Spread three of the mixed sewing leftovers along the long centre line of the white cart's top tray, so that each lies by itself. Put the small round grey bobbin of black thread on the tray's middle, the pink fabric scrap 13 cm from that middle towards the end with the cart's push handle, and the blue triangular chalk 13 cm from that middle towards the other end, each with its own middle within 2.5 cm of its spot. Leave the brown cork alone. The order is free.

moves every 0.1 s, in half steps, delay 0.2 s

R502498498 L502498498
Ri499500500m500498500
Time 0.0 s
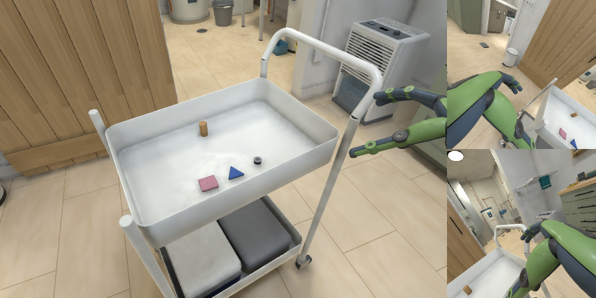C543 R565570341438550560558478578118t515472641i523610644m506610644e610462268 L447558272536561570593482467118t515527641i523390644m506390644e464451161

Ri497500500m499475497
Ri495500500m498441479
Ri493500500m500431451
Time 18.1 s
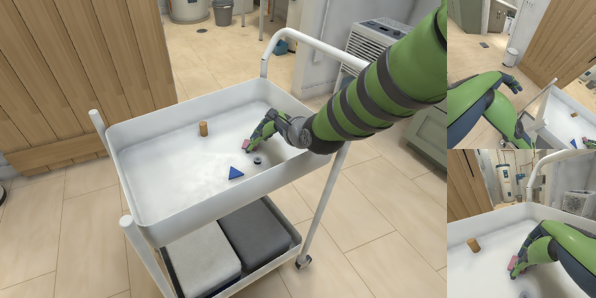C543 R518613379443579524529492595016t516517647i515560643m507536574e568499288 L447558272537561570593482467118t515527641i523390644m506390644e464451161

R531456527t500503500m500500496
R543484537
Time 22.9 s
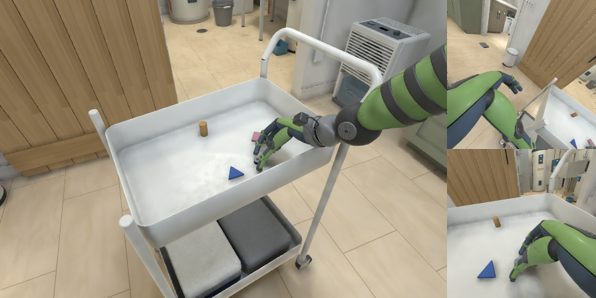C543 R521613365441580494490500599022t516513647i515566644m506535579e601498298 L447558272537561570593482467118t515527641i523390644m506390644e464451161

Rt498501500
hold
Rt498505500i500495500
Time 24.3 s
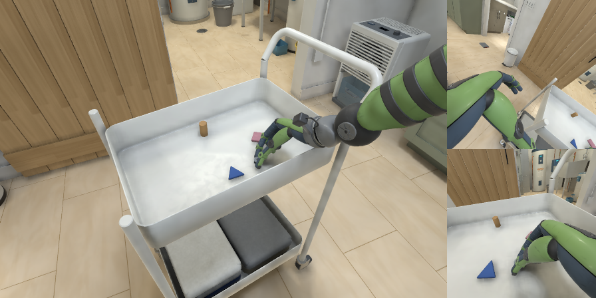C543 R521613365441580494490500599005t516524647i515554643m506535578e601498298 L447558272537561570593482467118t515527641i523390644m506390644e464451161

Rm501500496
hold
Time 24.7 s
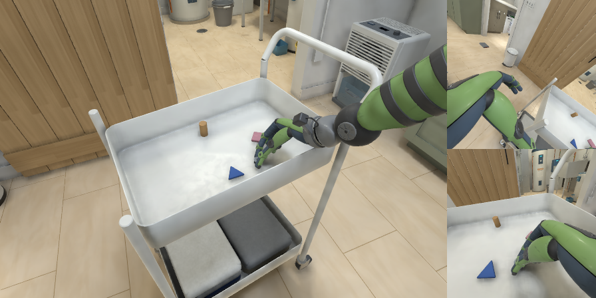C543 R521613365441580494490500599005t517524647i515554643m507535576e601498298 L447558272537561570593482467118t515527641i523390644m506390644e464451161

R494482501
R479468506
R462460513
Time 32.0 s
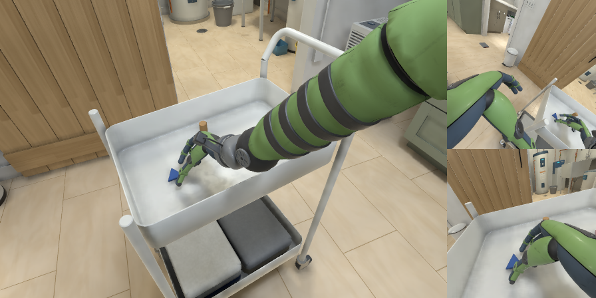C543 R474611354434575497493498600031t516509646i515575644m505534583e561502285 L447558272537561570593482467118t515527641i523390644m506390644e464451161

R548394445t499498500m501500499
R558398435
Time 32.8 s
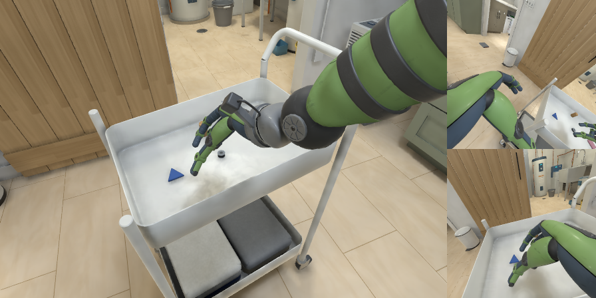C543 R488583339434575498494498600034t516505646i516576644m507533582e575473270 L447558271537561570593482467118t515527641i523390644m506390644e464451160

hold
hold
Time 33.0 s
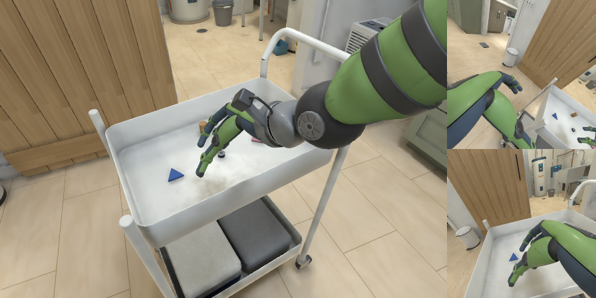C543 R491580336434575498494498600034t516505646i516576644m506533582e577470268 L447558272537561570593482467118t515527641i523390644m506390644e464451161

hold
hold
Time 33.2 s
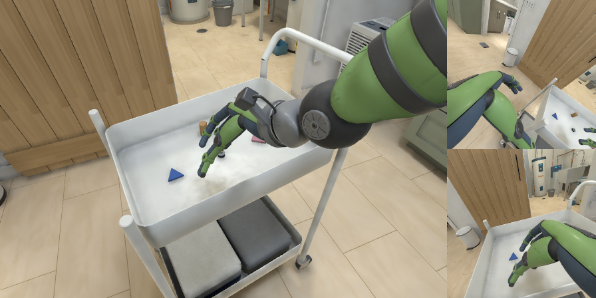C543 R491580335434575497494498600034t516505646i516576644m506533582e578470268 L447558272537561570593482467118t515527641i523390644m506390644e464451161

hold
hold
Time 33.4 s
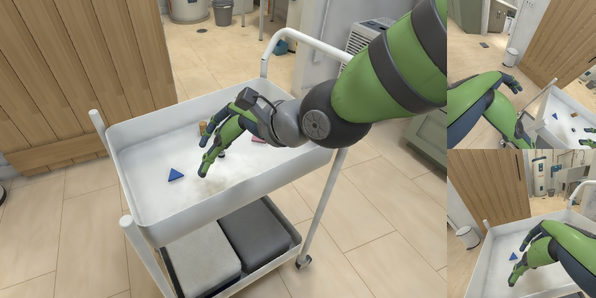C543 R491580335434575497493498600034t516505646i516576644m506533582e578470268 L447558272537561570593482467118t515527641i523390644m506390644e464451161

R502498498
hold
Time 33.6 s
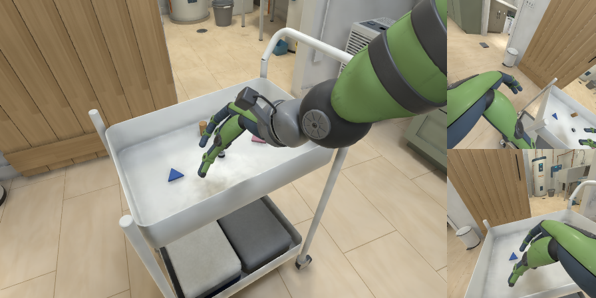C543 R491580335434575497493498600034t516505646i516576644m506533582e578470268 L447558272537561570593482467118t515527641i523390644m506390644e464451161

hold
hold
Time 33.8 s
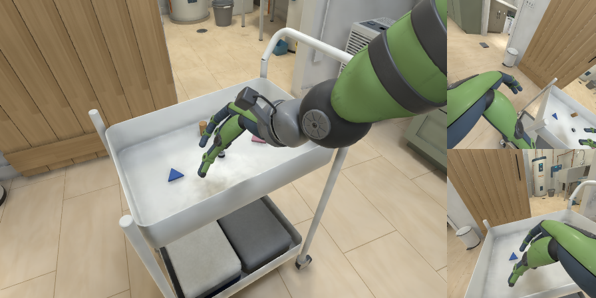C543 R491580335434575497493498600034t516505646i516576644m506533582e578470268 L447558272537561570593482467118t515527641i523390644m506390644e464451161

hold
hold
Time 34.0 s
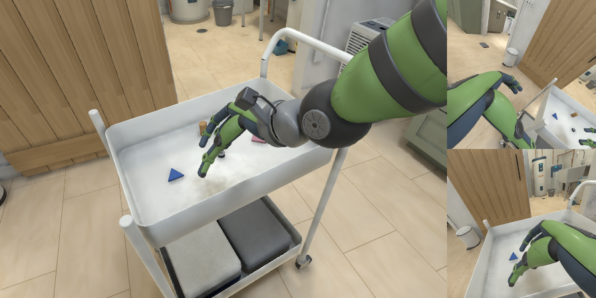C543 R491580335434575497493498600034t516505646i516576644m506533582e578470268 L447558272537561570593482467118t515527641i523390644m506390644e464451161

done
